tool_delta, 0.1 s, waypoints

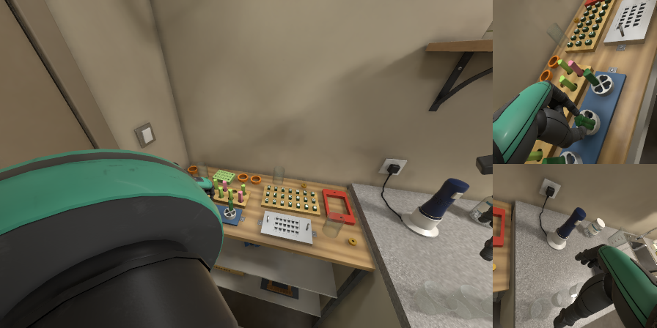R 492 312 192, 0 100 0, 78 0 63, 96, tips 15 -12 123, 21 106 124, 4 106 125, -13 107 122, -28 104 102. L -171 525 483, -1 100 -2, -80 -2 -60, 10, tips 15 -27 125, 16 -62 126, 7 -44 66, -10 -41 59, -22 -41 54. Base. Head 51 34. Camera 612, 0 57 82, 100 1 0

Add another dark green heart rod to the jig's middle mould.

R500500501 L493501485500500500513t500509500i499489499m500500505r500502503l501501502 B500500500 E495501
